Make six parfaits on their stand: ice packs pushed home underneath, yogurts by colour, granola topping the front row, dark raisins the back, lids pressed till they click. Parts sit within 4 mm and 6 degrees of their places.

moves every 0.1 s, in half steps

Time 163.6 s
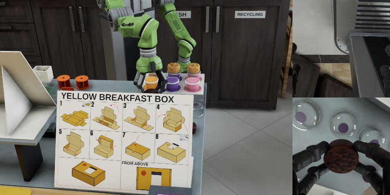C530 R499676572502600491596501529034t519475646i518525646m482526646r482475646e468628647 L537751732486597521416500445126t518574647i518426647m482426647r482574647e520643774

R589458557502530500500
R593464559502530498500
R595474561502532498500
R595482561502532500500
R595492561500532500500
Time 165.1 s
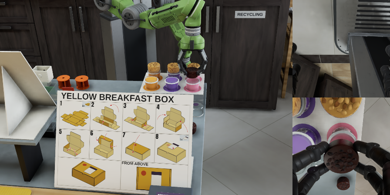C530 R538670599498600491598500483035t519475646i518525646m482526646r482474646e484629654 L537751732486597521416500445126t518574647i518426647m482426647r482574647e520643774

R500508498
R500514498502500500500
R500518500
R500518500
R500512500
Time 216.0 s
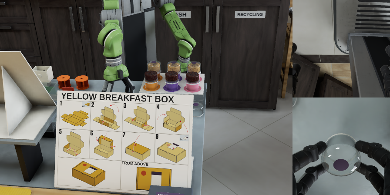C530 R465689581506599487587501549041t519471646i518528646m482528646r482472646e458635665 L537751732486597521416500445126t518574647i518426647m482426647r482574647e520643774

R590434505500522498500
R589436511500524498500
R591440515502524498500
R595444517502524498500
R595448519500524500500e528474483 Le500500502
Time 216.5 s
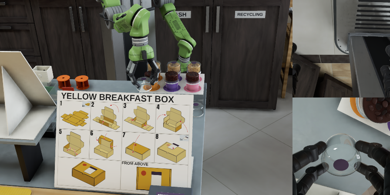C530 R492671584503599486597501526041t519471646i518528646m482528646r482472646e463631661 L537751732486597521416500445126t518574647i518426647m482426647r482574647e520643774

R598454523500526500500
R600460528500526498500
R602468530500528498500
R602478530500528498500
R603494532500528498500
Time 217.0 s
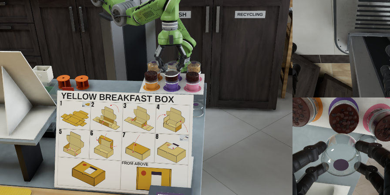C530 R519661592499599485600501500041t519471646i518528646m482528646r482472646e474626657 L537751732486597521416500445126t518574647i518426647m482426647r482574647e520643774

R599506532500526498500
R580514528500520498500
R556518519500514498500
R527512511500508498500
R506504505
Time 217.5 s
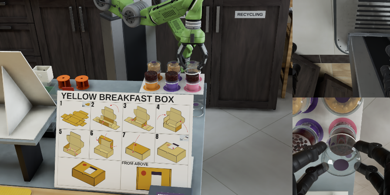C530 R538664599496599486598501482041t519471646i518528646m482528646r482472646e485627655 L537751732486597521416500445126t518574647i518426647m482426647r482574647e520643774

hold
hold
R498498500
hold
R500502500
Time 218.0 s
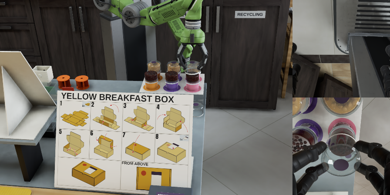C530 R538664599497599486598500482041t519471646i518528646m482528646r482472646e485627655 L537751732486597521416500445126t518574647i518426647m482426647r482574647e520643774

R502510498502500500500
R502522498
R500536500
R498538502
R500530502
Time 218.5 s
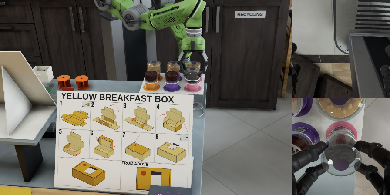C530 R539671598497599487598501482042t519471646i518529646m482528646r482471646e485630655 L537751732486597521416500445126t518574647i518426647m482426647r482574647e520643774

R500518502
hold
R498500500
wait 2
R498506502
R498512502
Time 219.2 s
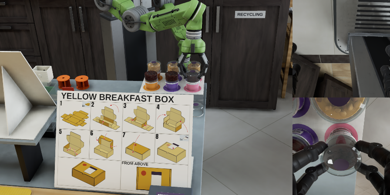C530 R539674598497599487598501482042t519471646i518529646m482529646r482471646e484632655 L537751732486597521416500445126t518574647i518426647m482426647r482574647e520643774

R498518502
R498524502502500500500
R498524502
hold
hold
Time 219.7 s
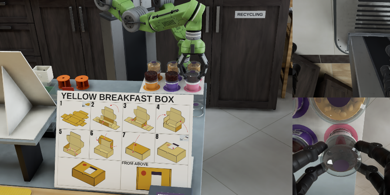C530 R539675598498599486598500482042t519471646i518529646m482528646r482471646e484632655 L537751732486597521416500445126t518574647i518426647m482426647r482574647e520643774

R498510502t500509498i500487497m500488497r500513497e498494502 Le498500500
R498498502t500501500i500500501m500500501r500501500
R498498500t500499500i500501500m500501500r500499500
Rt500498500i500501500m500501500r500499500
R498498502t500498500i500501500m500501500r500499500
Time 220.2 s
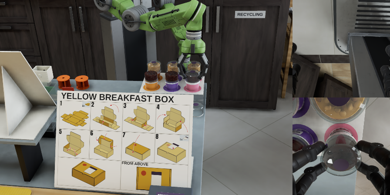C530 R539674598497599487598501482046t519469646i518531647m482531646r482469646e484631655 L537751732486597521417500445126t518574647i518426647m482426647r482574647e520643774

Rt500498500i500502500m500502500r500498500
Rt499491500i500509500m500509500r500491500
Rt499488500i500514499m500515499r500487500
Rt500491500i500510500m500512500r500490500
Rm500505500
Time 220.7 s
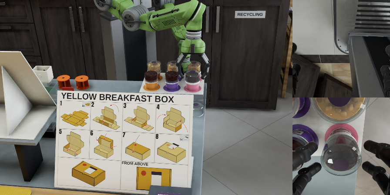C530 R539674598497599487598501482068t518458646i518541646m482542646r482459646e484631655 L537751732486597521416500445126t518574647i518426647m482426647r482574647e520643774

R500496502
R500474502
R498452500
R496448498
R488458495500498500500
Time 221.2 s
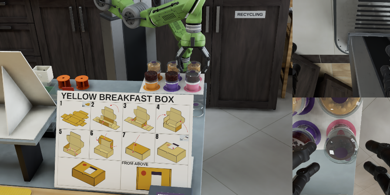C530 R539666598497599487598500482072t519456646i518544647m482544646r482456646e485627654 L537751732486597521416500445126t518574647i518426647m482426647r482574647e520643774

R468474481500492500500
R443488466500486500500
R422496456500484500500
R408500453500482502500
R404504457500480502500
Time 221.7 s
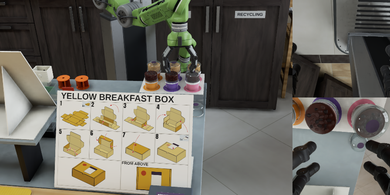C530 R523663588499599487600500495072t519456646i518544647m482544646r482456646e477626653 L537751732486597521416500445126t518574647i518426647m482426647r482574647e520643774

R401508460500478500500
R401510466500478500500
R398514472500480502500e461502510
R397516480498480502500e462500516 Le502498498
R397516486498480502500
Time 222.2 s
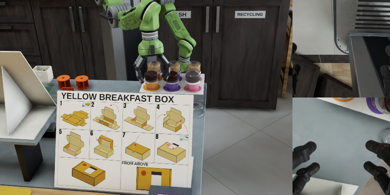C530 R496666579502599487599500515072t519456646i518544647m482544646r482456646e466627655 L537751732486597521417500445126t518574647i518426647m482426647r482574647e520643773

R396520492500480502500
R396520496500480500500
R397524504500480500500
R399528510500482502500
R402530517500482502500
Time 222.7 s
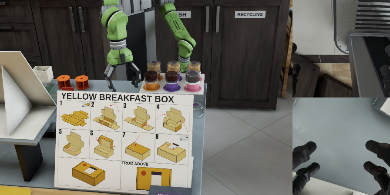C530 R467672578505599487594499534072t519456646i518544647m482544646r482456646e458629660 L537751732486597521417500445126t518574647i518426647m482426647r482574647e520643774

R404532521500480502500
R405536527500480502500
R407540529500482502500
R412546534500482502500
R418546534500484502500
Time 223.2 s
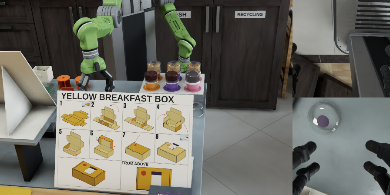C530 R442683584508599488586499551072t519456646i518544647m482544646r482456646e454632666 L537751732486597521417500445126t518574647i518426647m482426647r482574647e520643774

R435540530500486502500
R456532522500490502500
R479518514
hold
R500498500
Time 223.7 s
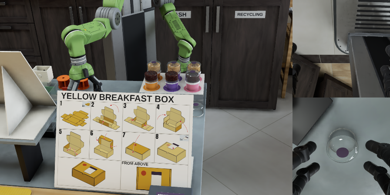C530 R431690589508599489582500557072t519456646i518544647m482544646r482456646e453634668 L537751732486597521417500445126t518574647i518426647m482426647r482574647e520643774

R500498500500500500500
R500500500
R502502500t500503500i500497500m500497500r500503500
R504516498t500509500i500492500m500491500r500509500
R506532497t500512500i500488500m500488500r500512500
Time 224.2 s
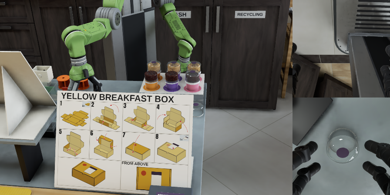C530 R431691589508599489582500557066t519460646i518541647m482541646r482459646e453634668 L537751732486597521416500445126t518574647i518426647m482426647r482574647e520643774

R506540499t500512500i500488500m500488500r500512500
R504536498t500511500i500488500m500488500r500512500
R502520500t500511500i500488500m500488500r500512500
Rt499502499i500494498m500496499r500503499
R502506502t499508497i500484495m500486496r500512496
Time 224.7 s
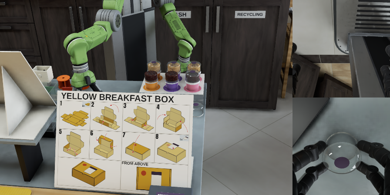C530 R432698588508599489582500557045t519471647i518532648m482531647r482471647e453636668 L537751732486597521416500445126t518574647i518426647m482426647r482574647e520643774

Rt500516495i500475492m500477493r500522493
Rt500518495i500475492m500476492r500524492
hold
Rm500477493
Rr500522493
R504500498
R519488488500506500500
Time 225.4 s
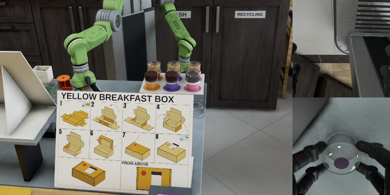C530 R432698588508599489582500557043t519471646i518530646m482529646r482472646e453636668 L537751732486597521416500445126t518574647i518426647m482426647r482574647e520643774

R539474474500512500500
R558456461500516500500e504484482 Le500502500
R574446457498518500500
R582442458500520500500
R586442462500522498500
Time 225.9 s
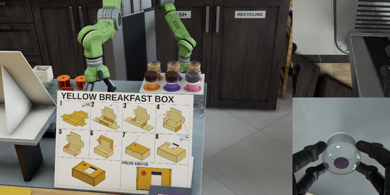C530 R449687579505599487590501544043t519471646i518530646m482529646r482472646e455633663 L537751732486597521416500445126t518574647i518426647m482426647r482574647e520643774

R589446468500522498500
R591448477500520498500
R594448485498520498500
R597450495498522500500
R598456509500522500500
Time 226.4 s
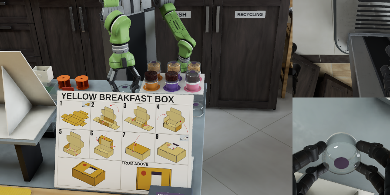C530 R474673574503599486597501524043t519471646i518530646m482529646r482472646e460630656 L537751732486597521416500445126t518574647i518426647m482426647r482574647e520643774

R597458519500522498500
R595462531500522498500
R592470543500522498500
R589476555500524498500e520488518 Le500502500
R586482564502524498500
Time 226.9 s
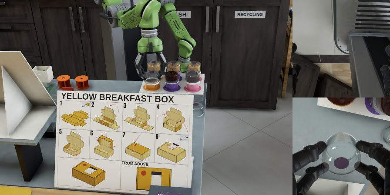C530 R500663584500599485600501502043t519471646i518530646m482529646r482472646e467627658 L537751732486597521417500445126t518574647i518426647m482426647r482574647e520643774

R580492572502524498500
R571500573500522498500
R556506564500518500500
R538506546502514500500
R518506526502508498500
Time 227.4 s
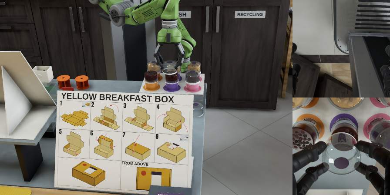C530 R516663600497599485599501484043t519471646i518530646m482529646r482472646e470628664 L537751732486597521416500445126t518574647i518426647m482426647r482574647e520643774

R505504509
hold
hold
R500506498502500500500
R502514498
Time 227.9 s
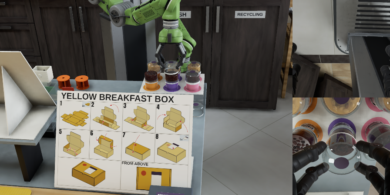C530 R517664602497599487598500482043t519471646i518530646m482529646r482472646e470629664 L537751732486597521416500445126t518574647i518426647m482426647r482574647e520643774

R502528498502500500500
R502538498
R500534500
R498524502
R498512502
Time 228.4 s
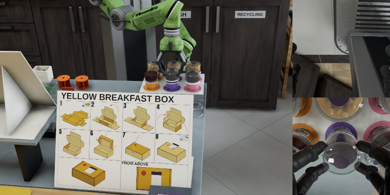C530 R518672602497599488598501482043t519471646i518530646m482529646r482472646e470633664 L537751732486597521416500445126t518574647i518426647m482426647r482574647e520643774

hold
hold
R500506500
R500514500
R500518502
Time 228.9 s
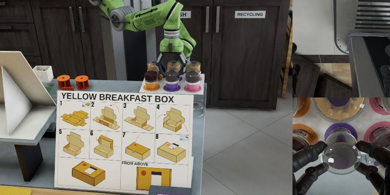C530 R518673602497599487598500482044t519471646i518530646m482529646r482471646e470634664 L537751732486597521416500445126t518574647i518426647m482426647r482574647e520643774

R498522502
R498522500
hold
hold
R498508502t500509498i500487497m500488497r500512497
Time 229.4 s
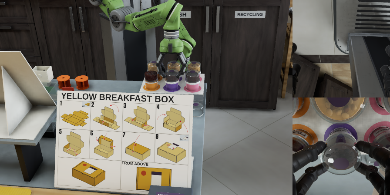C530 R518674602498599487598500482044t519470646i518530646m482529646r482471646e470634664 L537751732486597521416500445126t518574647i518426647m482426647r482574647e520643774

R498498502t500501500i500500501m500500501r500501500
R500496500t500499500i500501500m500501500r500499500
Rt500498500i500501500m500501500r500499500
Rt500498500i500501500m500501500r500499500
Rt500498500i500502500m500502500r500498500
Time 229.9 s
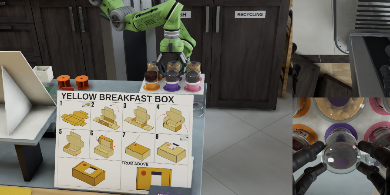C530 R518673602497599488598501482049t520468646i518533646m482531646r482469646e470634664 L537751732486597521416500445126t518574647i518426647m482426647r482574647e520643774

Rt499491500i500508500m500509500r500491500
Rt499489500i500511500m500512500r500486500
Rr500490500
hold
R498496502
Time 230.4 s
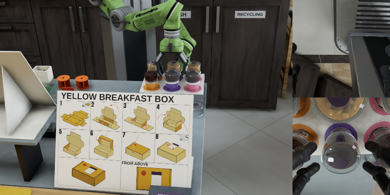C530 R518673602497599488598501482071t519457646i518543647m482543646r482457646e470634664 L537751732486597521416500445126t518574647i518426647m482426647r482574647e520643774

R498476502
R500456500500498500500
R500458498500496500500
R500470496500490500500
R505482494502480500500
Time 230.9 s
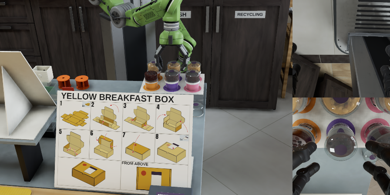C530 R518665602498599487599500486072t519456646i518544647m482543646r482456646e471629663 L537751732486597521416500445126t518574647i518426647m482426647r482574647e520643774

R507490491504470502500
R509494487504466502500
R509494487504464502500
R507496487504462502500
R507496487504462502500e507480489 Le500500500
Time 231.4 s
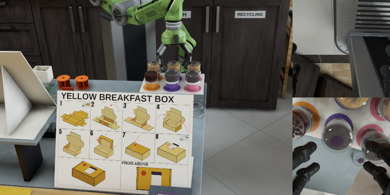C530 R520663599499600490599502514072t519456646i518544647m482543646r482456646e473626659 L537751732486597521416500445126t518574647i518426647m482426647r482574647e520643774

R509496487504464502500
R509496487502464500500
R509498487502462500500
R509498489502462500500
R507498489502464500500
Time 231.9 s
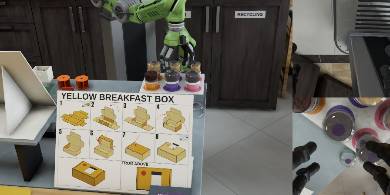C530 R523663595500600493588503548072t519456646i518544647m482543646r482456646e476621656 L537751732486597521416500445126t518574647i518426647m482426647r482574647e520643774

R507498489502464500500
R509498487502462500500
R509498487502462500500
R507500489502464500500
R507500487502464500500
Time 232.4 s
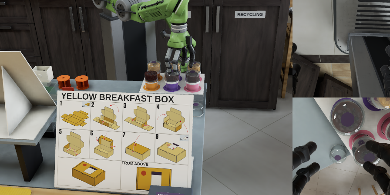C530 R526663591502600496563502578072t519456646i518544647m482543646r482456646e478619652 L537751732486597521416500445126t518574647i518426647m482426647r482574647e520643774

R507500487502464498500
R509498489502462498500
R509498489502462498500
R509500487502464498500
R507500487502464498500
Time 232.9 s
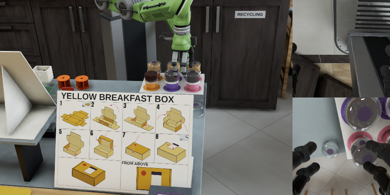C530 R529663588503600500532499595072t519456646i518544647m482543646r482456646e481616647 L537751732486597521416500445126t518574647i518426647m482426647r482574647e520643774

R507500489500462498500
R507500489500462498500
R507502489500464498500
R509502487502464496500
R509502487502464496500
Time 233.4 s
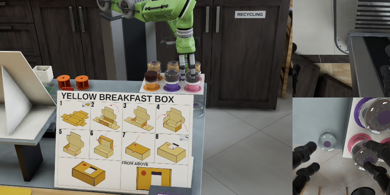C530 R531664584504600503497497600072t519456646i518544647m482543646r482456646e483613643 L537751732486597521416500445126t518574647i518426647m482426647r482574647e520643774

R507500487500464498500
R507502489500462498500e507484487
R509504491500462496500e507484487 Le502498496
R509504489500464496500
R507504489501464494500
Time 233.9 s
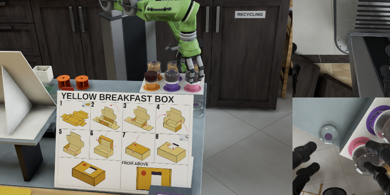C530 R534665581505600507462496592072t519456646i518544647m482543646r482456646e486609639 L537751732486597521416500445126t518574647i518426647m482426647r482574647e520643773

R507502487501464494500
R507506489501464494500e507504485
R507508489498464496500e507506485
R507508489498462496500e507498485
R509508487501462494500e510500483 Le500498500
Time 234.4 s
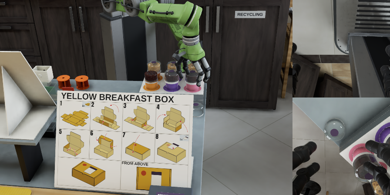C530 R537667577507599509432498573072t519456646i518544647m482543646r482456646e488608634 L537751732486597521416500445126t518574647i518426647m482426647r482574647e520644774

R507516489501466494500e508510481 Le500498498
R507520491500470496500e507508485
R505526492498478496500
R502534496498486498500
R500554500
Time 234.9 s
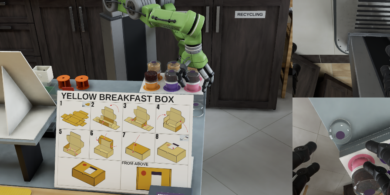C530 R539674574507599512416500554072t519456646i518544647m482543646r482456646e490611630 L537751732486597521416500445126t518574647i518426647m482426647r482574647e520644774

R500574502
R498574502
R498558502
R498532502
R500510502
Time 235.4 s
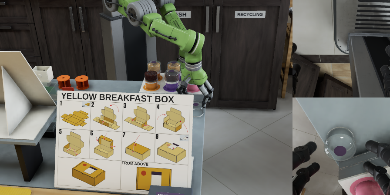C530 R539690574507599512416500554072t519456646i518544647m482543646r482456646e491617630 L537751732486597521416500445126t518574647i518426647m482426647r482574647e520644774

hold
hold
hold
hold
R500516502t500506500i500494500m500494500r500506500
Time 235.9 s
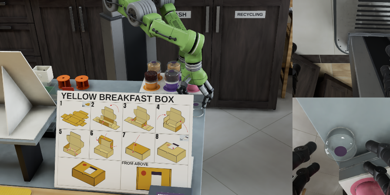C530 R539690574507599511416500554071t519457646i518544647m482543646r482456646e490617630 L537751732486597521416500445126t518574647i518426647m482426647r482574647e520644774

R500534502t500512500i500489500m500489500r500512500
R502538502t500512500i500488500m500488500r500512500
R502532502t500512500i500488500m500488500r500512500
R500518502t500512500i500488500m500488500r500512500
R498506502t500501500i500499500m500499500r500501500
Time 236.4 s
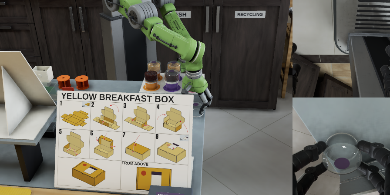C530 R539698574507599511416500554045t519471647i518532647m482531647r482470647e491620629 L537751732486597521416500445126t518574647i518426647m482426647r482574647e520644774

Rt500506498i500489497m500490497r500508498
Rt500513496i500479494m500480494r500518495
Rt500518494i500474492m500475492r500525492
hold
hold
